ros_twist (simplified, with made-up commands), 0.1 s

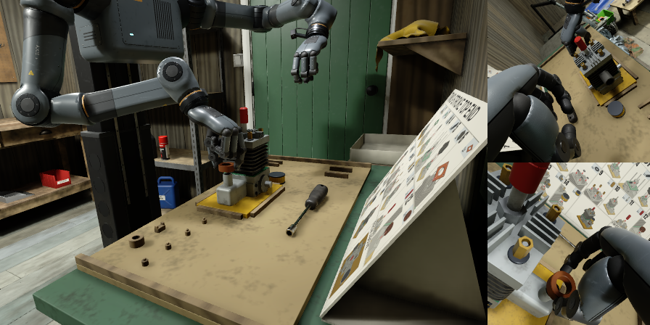R 459 -128 123, 0 0 -100, 100 7 0, 17, tips 16 23 123, 26 69 125, 6 45 63, -14 43 57. L 519 196 285, 0 0 -100, -4 100 0, 4, tips 17 -32 108, 25 -61 109, 6 -44 75, -13 -40 67. Base. Camera 848 -650 301, -53 81 -26, 84 54 -5

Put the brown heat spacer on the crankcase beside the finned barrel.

right_twist: {linear: {x: 0.000, y: 0.000, z: 0.000}, angular: {x: 0.00, y: 0.00, z: 0.00}}
right_gripper: {position: 0.002}
right_thumb: {thumb_x: 0.000, thumb_y: 0.000, thumb_z: 0.000}
right_index: {index_x: 0.000, index_y: 0.000, index_z: 0.000}
right_middle: {middle_x: 0.000, middle_y: 0.000, middle_z: 0.000}
right_ring: {ring_x: 0.000, ring_y: 0.000, ring_z: 0.000}
left_twist: {linear: {x: 0.000, y: 0.000, z: 0.000}, angular: {x: 0.00, y: 0.00, z: 0.00}}
left_gripper: {position: 0.004}
left_thumb: {thumb_x: 0.000, thumb_y: 0.000, thumb_z: 0.000}
left_index: {index_x: 0.000, index_y: 0.000, index_z: 0.000}
left_middle: {middle_x: 0.000, middle_y: 0.000, middle_z: 0.000}
left_ring: {ring_x: 0.000, ring_y: 0.000, ring_z: 0.000}
cmd_vel: {linear: {x: 0.000, y: 0.000}, angular: {z: 0.00}}
